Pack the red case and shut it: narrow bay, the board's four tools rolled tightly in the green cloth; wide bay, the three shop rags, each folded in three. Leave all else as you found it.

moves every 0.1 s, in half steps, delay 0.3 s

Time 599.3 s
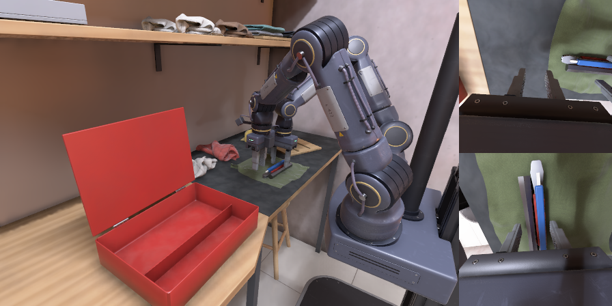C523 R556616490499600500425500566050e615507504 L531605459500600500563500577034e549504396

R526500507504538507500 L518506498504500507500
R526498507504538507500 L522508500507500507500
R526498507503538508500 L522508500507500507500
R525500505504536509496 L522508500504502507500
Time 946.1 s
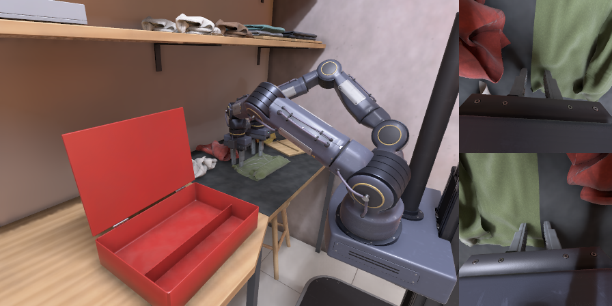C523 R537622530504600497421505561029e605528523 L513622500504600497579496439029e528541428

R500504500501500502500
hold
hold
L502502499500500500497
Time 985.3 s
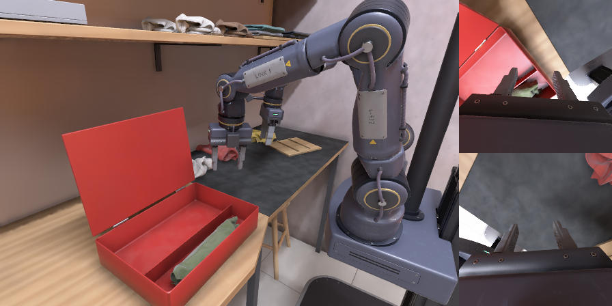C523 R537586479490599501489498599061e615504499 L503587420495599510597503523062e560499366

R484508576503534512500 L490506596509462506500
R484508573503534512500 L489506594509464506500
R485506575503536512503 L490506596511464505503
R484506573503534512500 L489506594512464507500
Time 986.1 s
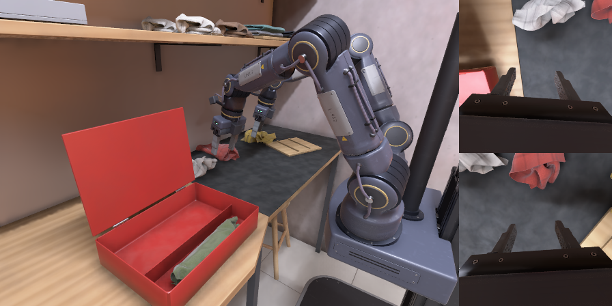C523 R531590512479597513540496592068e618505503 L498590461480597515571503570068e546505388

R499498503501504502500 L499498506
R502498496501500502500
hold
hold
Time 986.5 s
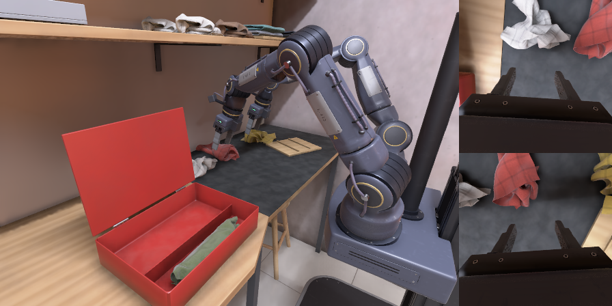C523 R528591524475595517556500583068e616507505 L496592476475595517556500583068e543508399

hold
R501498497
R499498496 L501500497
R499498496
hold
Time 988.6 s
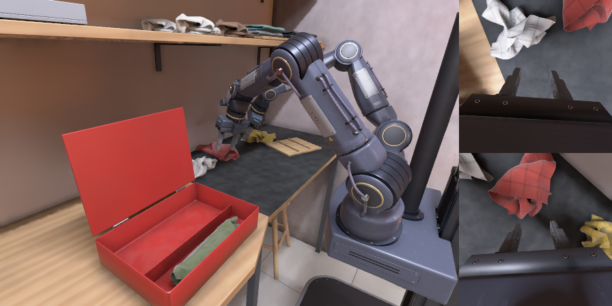C523 R520598529463589526500473596047e613511508 L500597481475596513587516546048e540511404

R486512512522468497496 L511508509491528504496
R486512512522468497500 L508510509489528502500
R485512513522466497496 L509510511489528502497
R485512513524468496500 L509510511489530502500
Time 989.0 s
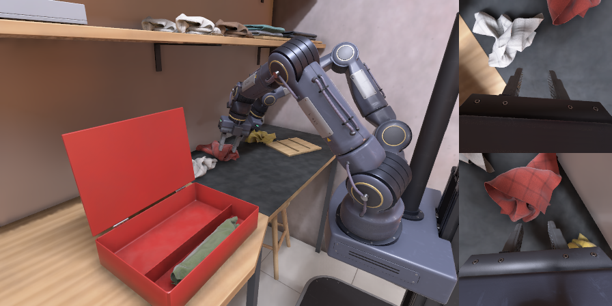C523 R517601532458586529477458588039e611512510 L502599483475596511594522525040e539513407

R485512513524468496496 L511510509491530504496
R484512508525468495500e487516509 L511510509491528504500
R486510512525470495497e488514508 L511510509489528502496
R486510512525468495500e485512503 L509510511489530502500
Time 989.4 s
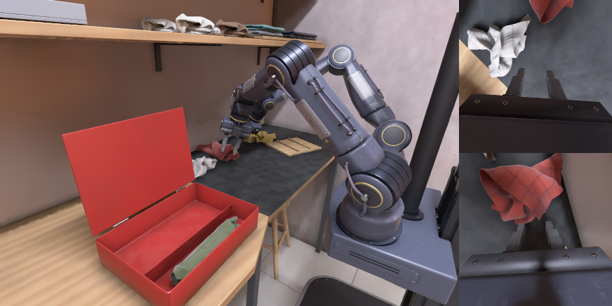C523 R514603535453582532459448575035e608515511 L503601485475596509597524506037e538515410

R485510510524470496500e484510498 L508508509491528501500
R492506506515482497500 L506504506494516502500
R498500501506494498500
R502498499
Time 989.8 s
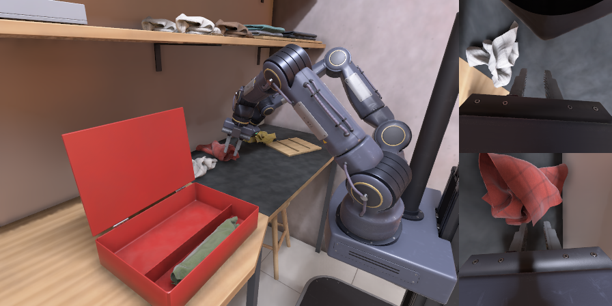C523 R510607537448578535439437549028e606517512 L505604488475597507595526481029e537517412

hold
R500500500
R495508503
R490518507
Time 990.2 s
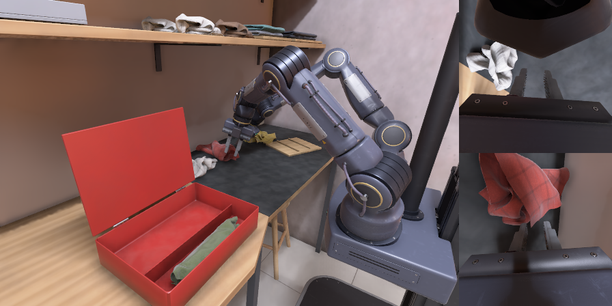C523 R509607538447577536436436543028e605518511 L506604488475597506594526476029e537518414

R487522509
R486518512
R487520509
R487518509
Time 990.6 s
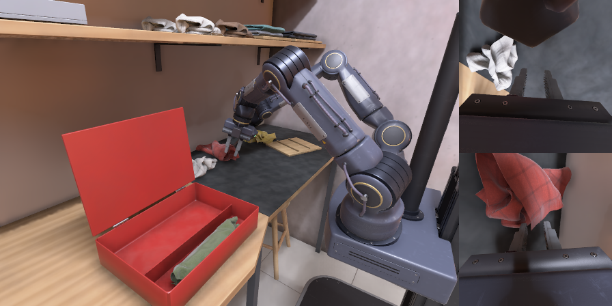C523 R507610539447577536436436543028e603519512 L506604488475597506594526476029e537518414

R488514508
R492504506
R494502502
R495502503501500502492
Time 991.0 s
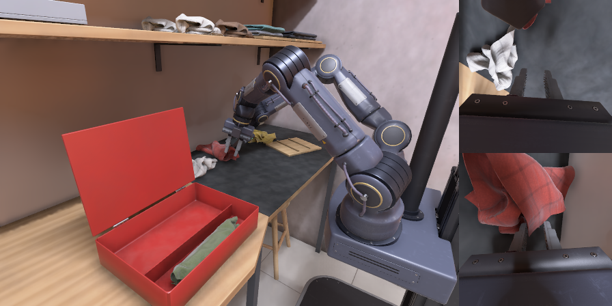C523 R504614541447577536436436543028e600523513 L506604488475597506594526477029e537518414

R498504501
R505504497500500500484
R508504494
R508504494500500500480
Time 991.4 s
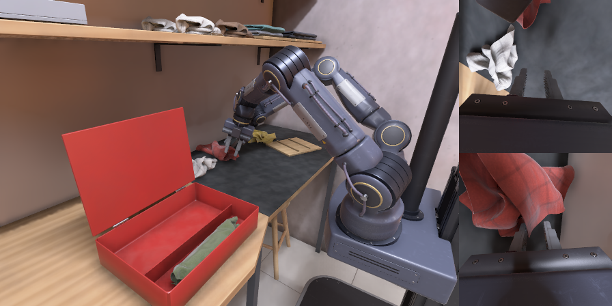C523 R503615542447576536437436543028e598525513 L506604488475597506594526477029e537518414

R506502494
R506502494500500500495
R507502496
R507504496
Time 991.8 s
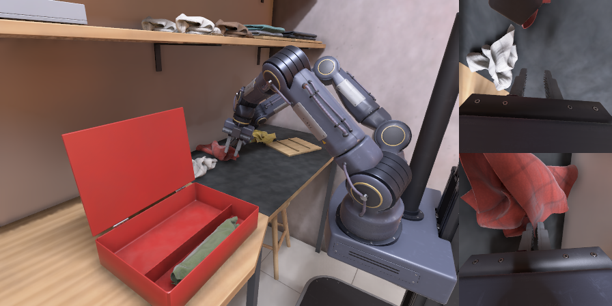C523 R504616542447577536437436543007e598525513 L506604488475597506594526477029e537518414

hold
hold
hold
R508472497498500497500
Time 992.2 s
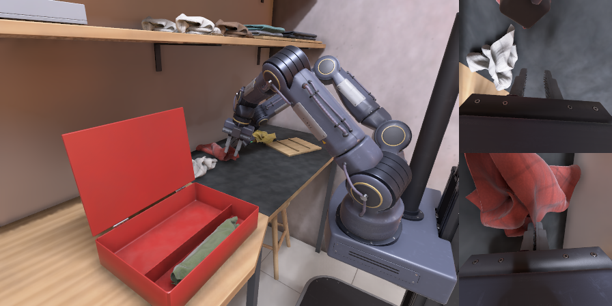C523 R505617541447577536436436543002e598524512 L506604488475597506594526477029e537518414

R515448497496500493500
R519434497494500492500
R522438497494500492500
R531438496492500488500
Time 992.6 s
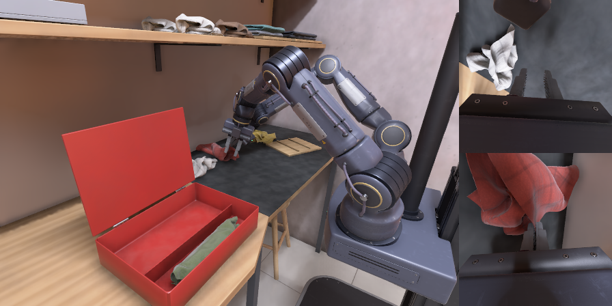C523 R505616541448577536436437543002e599524513 L506604488475597506594526477029e537518414

R543442495491500487500
R549444494490500485500
R552442494489500483500
R553442496489500483500
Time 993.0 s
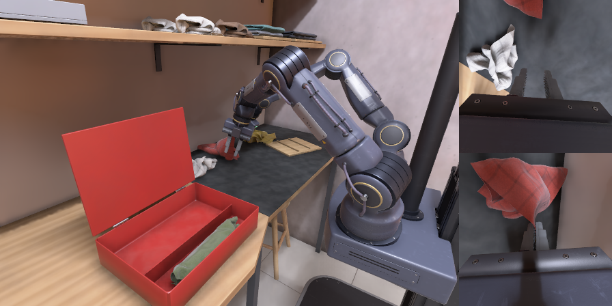C523 R511601540454583532431444546002e608519515 L506604488475597506594526477029e537518413

R553442496489500483500
R554442495489502483500
R550444493489500483500
R533464495493500490500
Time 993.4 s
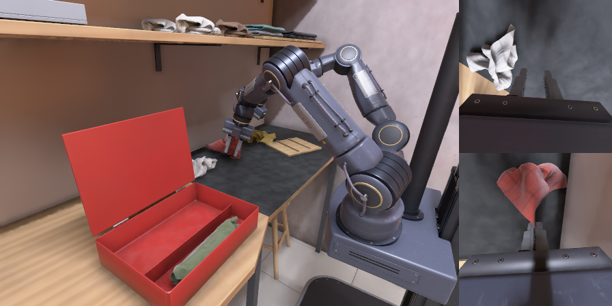C523 R522589539463590525426456550002e617514516 L506604488475597506594526477029e537518414

R513486498497500495500
hold
hold
hold
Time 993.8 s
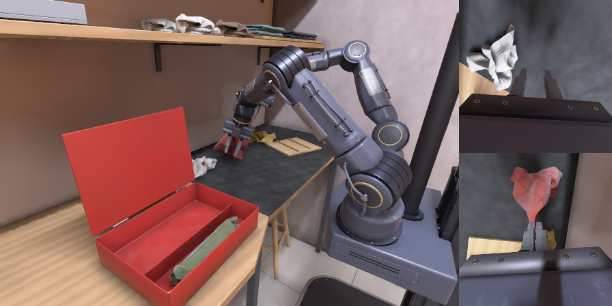C523 R530580538471594519422465553002e623511515 L506604488475597506594526477029e537518414

hold
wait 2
L509502513512490499500
L517506529521478498500
L522508536525470498500
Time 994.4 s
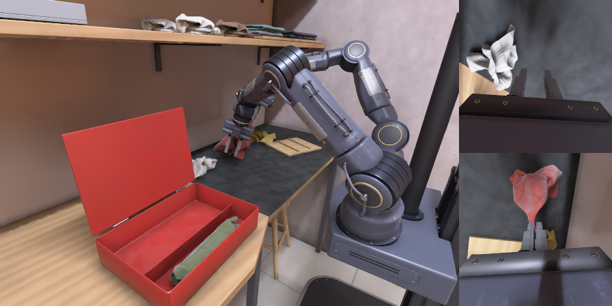C523 R530580539472594519422466553002e623511515 L506604488475597506594526477029e537518414

L522508536527470497500
L519508535527472497500
L519508535527472494500
L522508536527472494500
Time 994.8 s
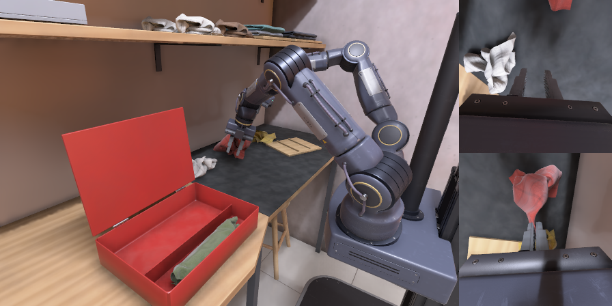C523 R530580539472594519422466553002e623511515 L508605493474596514596527492029e538518415

L521506534526470492500
L522506536526472492500e506504513
L519508535527472489500e504504514
L519508535527474489500e511502519
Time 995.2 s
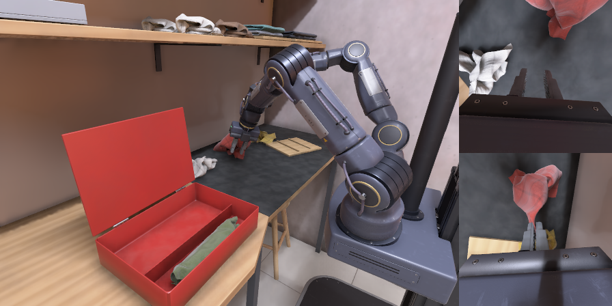C523 R530580539472594519422466553002e623511515 L512608501473593527596522517029e540517417

L518508534525474490500e518498524
L515514533523472494500e530500533
L511518534523470499500e543500546
L505526533519468504500e564502563
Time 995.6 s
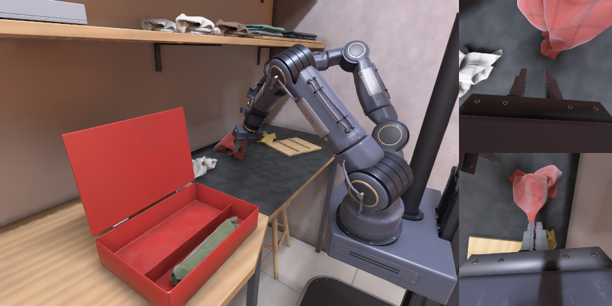C523 R530580539472594519422466553002e623511515 L516609509473588538591510540029e543517420

L501528531518468509500e583508577
L498530530515468512500e595518583
L496528527515472512500e594528579
L492520520511482509500
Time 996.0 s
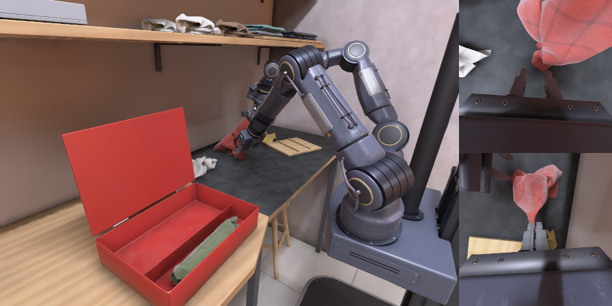C523 R530580539472594519422466553002e623511515 L518614516465582545581501559029e552517429

L491516511505492504500
L488512508
L490512507
L495508503500500500497
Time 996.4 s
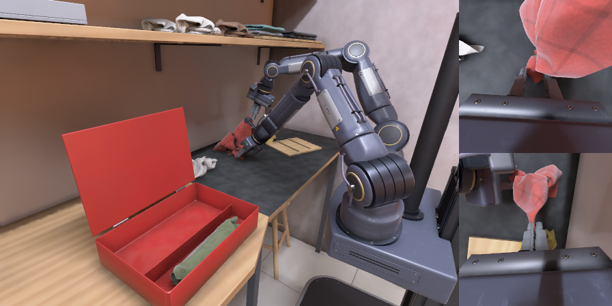C523 R530580539472594519422466553002e623511515 L517620522451575545568500573029e569521444

L497502499500500500496
L499502498500500500504
hold
hold
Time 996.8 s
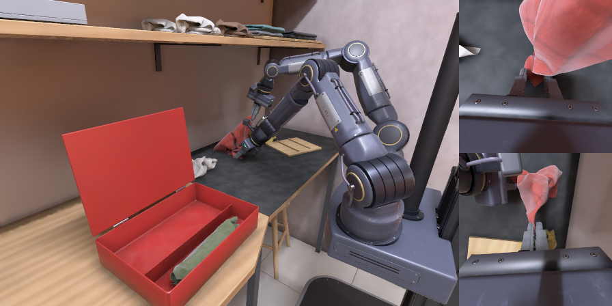C523 R530580539472594519422466553002e623511515 L515622524451574545567500574029e568524446

hold
L499502496500500500497
hold
hold
hold
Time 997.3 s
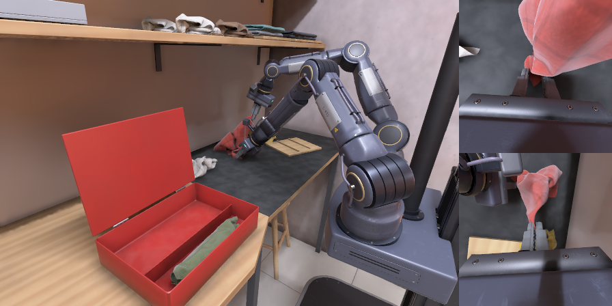C523 R530580539472594519422466553002e623511516 L516622524451574545568500574024e568524446

L499502496498500501495
hold
hold
hold
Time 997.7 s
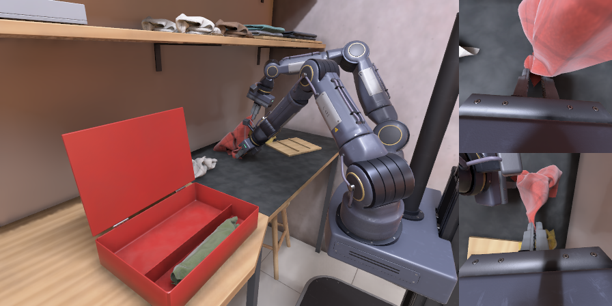C523 R530580539472594519422466553002e623511516 L516622524451574546568499574016e568524446

L497502495500498500497
hold
hold
hold
L498502494498500501495
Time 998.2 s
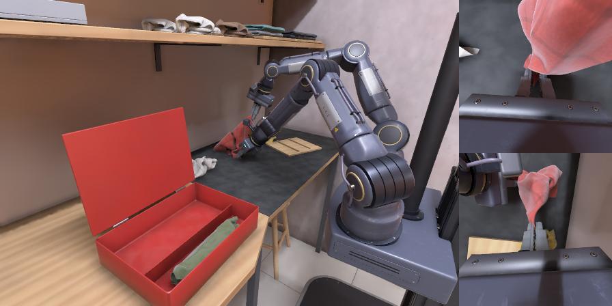C523 R530580539472594519422466553002e623511515 L516622525451574546568500573013e569524446

hold
hold
hold
hold
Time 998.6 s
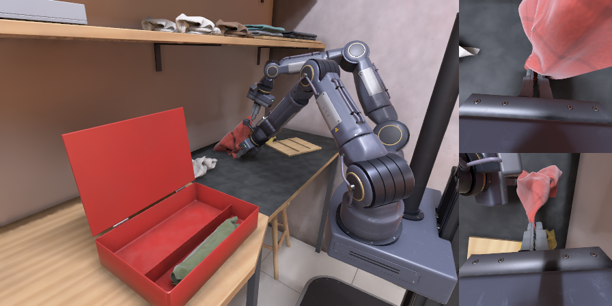C523 R530580539472594519422466553002e623511515 L516622525450574546568500574007e569524446

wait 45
L499502496499500498495
hold
hold
hold
hold
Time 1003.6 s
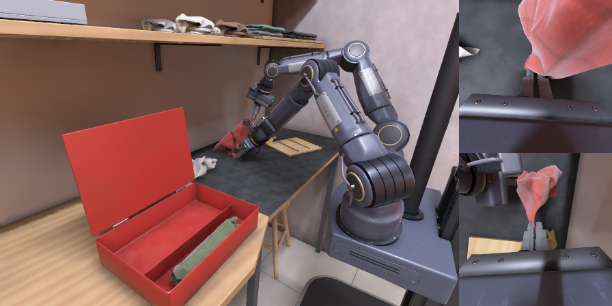C523 R530580539472594519422466553002e623511515 L516622525451574546568500574007e568524446

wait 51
L502496492496500498500
L502490489493500493500
L504484488492500491500
L507482488492500491500
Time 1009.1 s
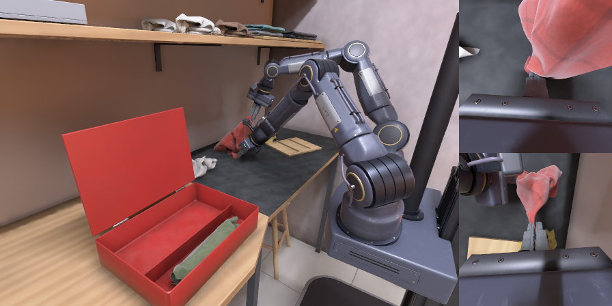C523 R530580539472594519422466553002e623511515 L515622525451574546568500574000e568524446

L508482490491500489500
L506484491492500491500
L503488493496500493500
hold
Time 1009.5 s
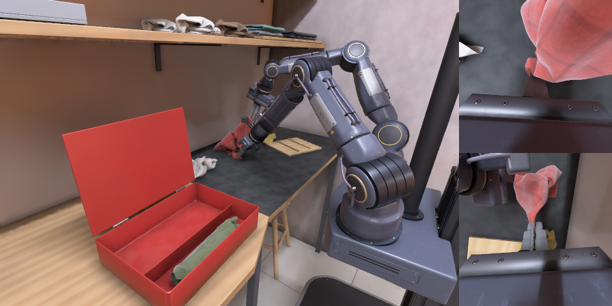C523 R530580539472594519422466553002e623511515 L516619523455579541568500574000e560522441

hold
hold
L508484468495514496514
L512468439488528493527
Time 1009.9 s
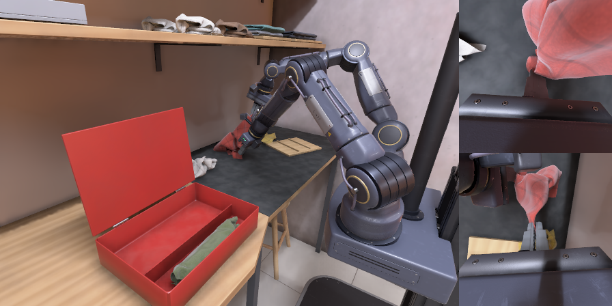C523 R530580539472594519422466553002e623511515 L517617522459583538568500574000e556522438

L514458423487534492500
R504496495 L515460422487536492537
R519482485 L515466429490536492500
R534468472501500502500 L517468436493538493514
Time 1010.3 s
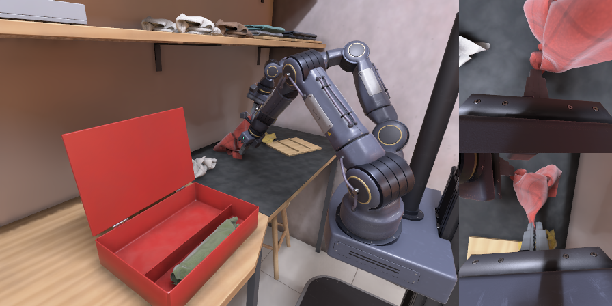C523 R530580539472594519422466553002e623511516 L518614516464585538574501567000e552518431

R543460464 L520472448495538496500
R546458464501500502500 L521476457499538498500
R544458465 L524482467500538500500
R544458465501500502500 L524484472503540501500
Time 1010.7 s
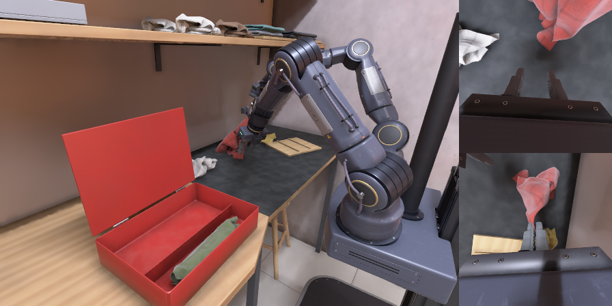C523 R533577536471594520422465553002e627508514 L521607502479589539589501546040e543513413

R541458468 L525486476504538502500
R541458468503500501500 L525486476507538503500
R538454467 L528486477508538504500
R536452468504500499500 L525486476508536504503
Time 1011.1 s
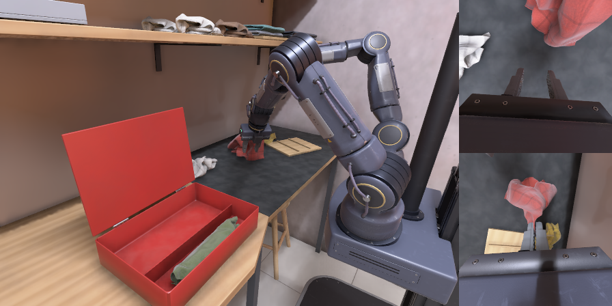C523 R542569529470593521423463552002e637503508 L526603494491589544598501519040e538512401

R535450469504500499500 L525486476508536504500
R535448469504500499500 L525486476509536506500
R535448469504500499500 L528484477511538505500
R535446469504500499500 L528484477512538507500e475524452
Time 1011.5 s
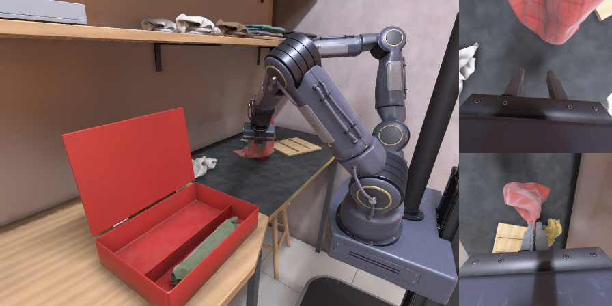C523 R550559523469592523423462551002e646499502 L531600490501587549600504492040e535513391

R533448470506500498500 L525486476513536505500
R534446472506500498500 L523486477512534507500
R533448473504500499500 L514490486508520504500
R531450474504500499500 L508496494503508501500
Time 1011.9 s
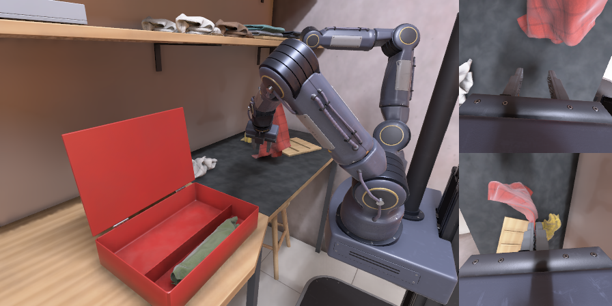C523 R557549517469591526423460550002e654497497 L536597485511583554594509466043e531516382

R521468481
hold
hold
hold
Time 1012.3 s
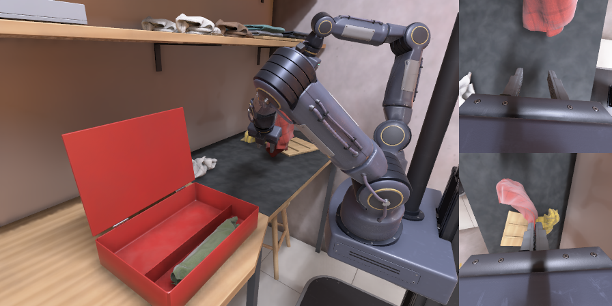C523 R564538511470591530423458548002e659496493 L539595482517581557587514453043e528520376

hold
hold
hold
hold
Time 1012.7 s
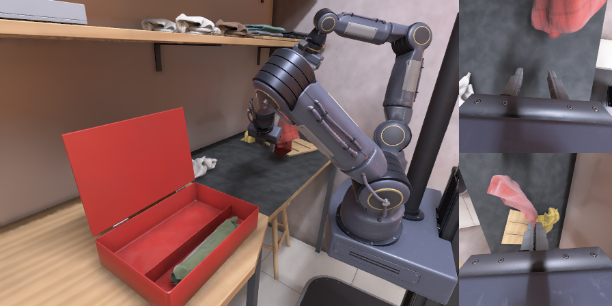C523 R565537510470591530423458548002e660496493 L539595482518581556587514453043e528520376

hold
hold
hold
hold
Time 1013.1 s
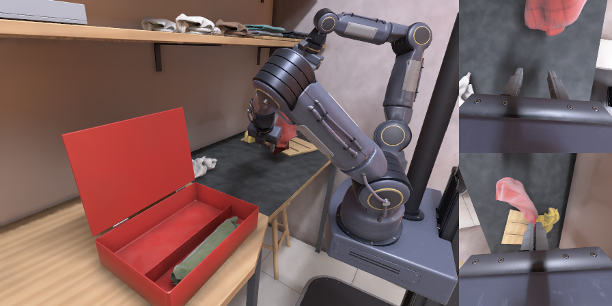C523 R565537510470591530423458548002e660496493 L539595482518581556587514453043e528520376

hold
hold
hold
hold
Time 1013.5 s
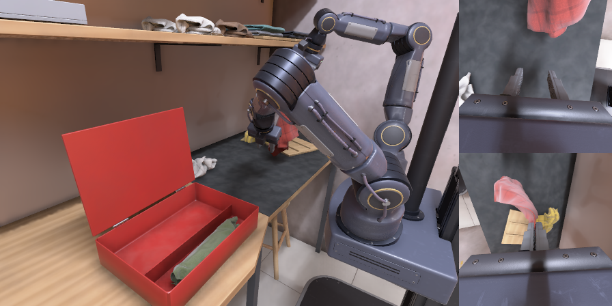C523 R565537510470591530423458548002e660496493 L539595482518581556587514453043e528520376

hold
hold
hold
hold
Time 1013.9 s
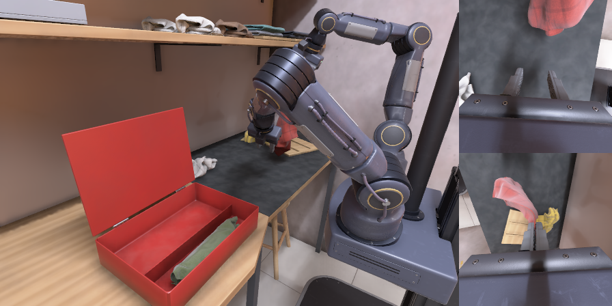C523 R565537510470591530423458548002e660496493 L539595482518581556587514453043e528520376

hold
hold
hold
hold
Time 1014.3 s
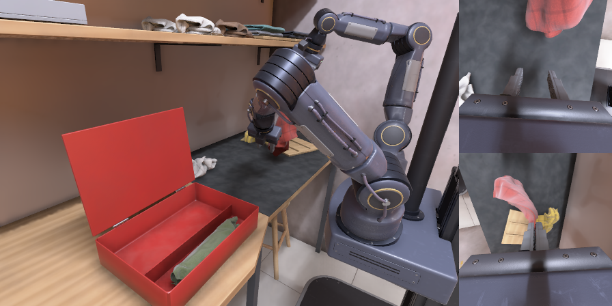C523 R565537510470591530423458548002e660496493 L539595482518581556587514453043e528520376

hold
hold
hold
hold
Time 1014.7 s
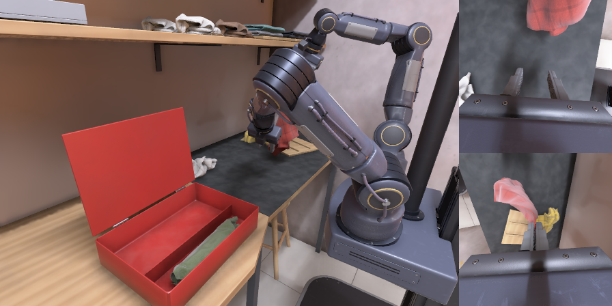C523 R565537510470591530423458548002e660496493 L539595482518581556587514453043e528520376

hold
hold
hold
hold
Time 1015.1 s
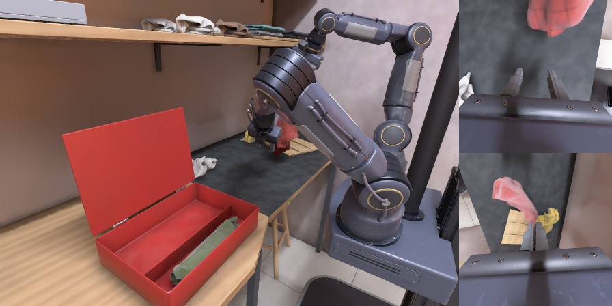C523 R565537510470591530423458548002e660496493 L539595482518581556587514453043e528520376

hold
R502498499497514499500 L510494501503490501500
R502498499496526498500 L518488502507480500500
R502500499496532498500 L523486502509474499500
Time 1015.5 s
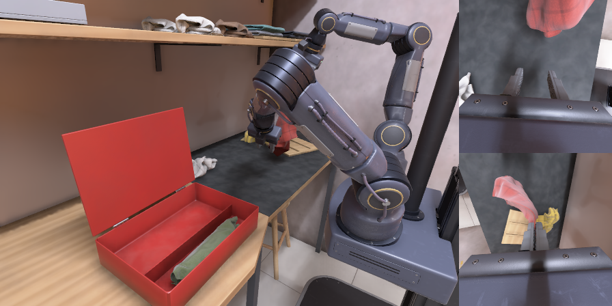C523 R565537510470591530423458548002e660496493 L539595482518581556587514453043e528520376

R502500499494532499500 L523488502509474499500
R503500501494534499500 L524486503509474499500
R503500501495534496500 L524486503509476499500
R502498499496532498500 L521486503511476498500
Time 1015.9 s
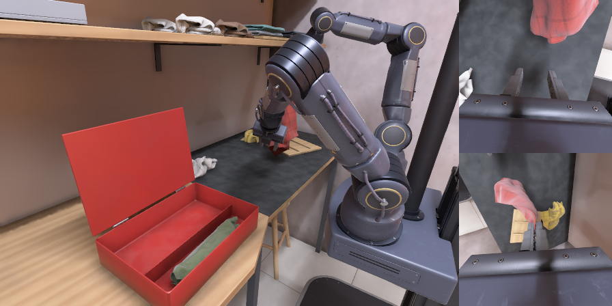C523 R564537510477592532432461562002e656496495 L542594482510578562593515466043e534514376

R502498499498532497500 L520486501511476498500
R503498498499530498500 L520486501511478498500
R502500499499526498500 L517488500509482499500
R502500499500524500500 L517490500509482499500
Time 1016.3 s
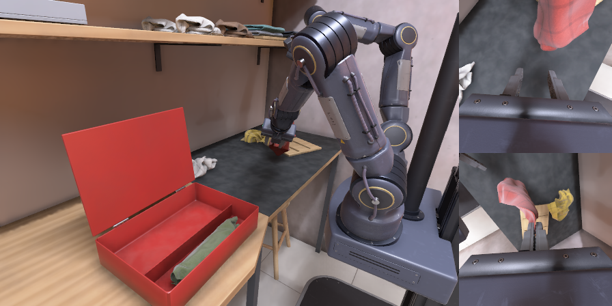C523 R565537510485593533446464576002e650497497 L546591483500574567597516482043e546505378

R502500499500522500500 L516490502508484497500
R502498499500518500500 L516490502506486498500
R501498497500518500500 L512490499506488498500
R502500499500522500500e480506509 L514490500509486499500
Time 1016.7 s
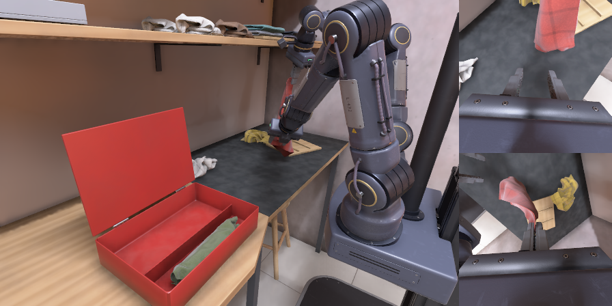C523 R565537510494593535464465586002e645497498 L550589484490569572599515499043e561497383

R502498499502526499500 L516490499511482498500
R503500501502530499500 L520486501513480498500
R502498496502530499500 L520484501515478497500
R501498497503532498500 L521484503515478497500
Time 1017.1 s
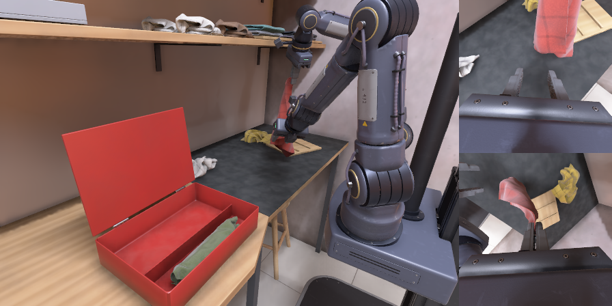C523 R565537510499593536477465591002e642498499 L553587484484565575599513510043e575493387

R502498499504532499500 L521484503515478497500
R502500499506534498500 L522484500517478496500
R502498499506534498500 L522484500517480496500
R501498497506532498500 L520486501517482496500
